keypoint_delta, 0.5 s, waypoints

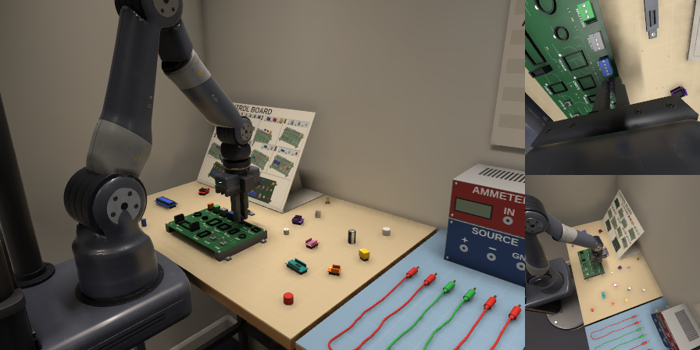R -75 422 939, 0 100 0, 72 0 69, 12. Base. Camera 1315, -1 32 95, 100 4 0

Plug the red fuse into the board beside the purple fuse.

R499482505497499496504499503 B500500500
